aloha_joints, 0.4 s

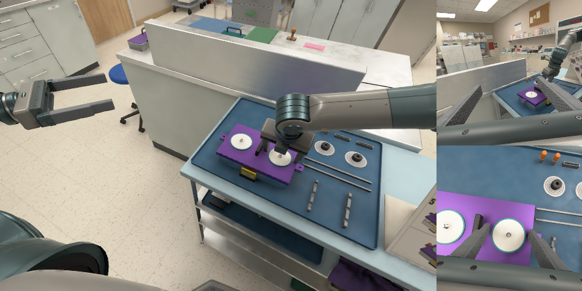R joints 94 18 -107 113 -114 81 110, 590 -33 78, 37 -7 -93, -18 -98 0, 89. L joints -25 48 53 124 122 -58 139, 448 437 306, 72 -69 -7, -69 -72 4, 128. Torso joints 758. Base. Camera 128 28 600, 62 21 -76, 32 -95 0
[-0.428, 0.842, 0.919, 2.165, 2.134, -1.008, 2.428, 1.00, 1.640, 0.314, -1.865, 1.975, -1.998, 1.414, 1.923, 0.70, 0.758, 0.000, 0.000, 0.000]

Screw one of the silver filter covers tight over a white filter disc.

[-0.429, 0.842, 0.920, 2.165, 2.134, -1.009, 2.428, 1.00, 1.653, 0.315, -1.855, 1.978, -1.981, 1.422, 1.918, 0.73, 0.758, 0.000, 0.000, 0.000]
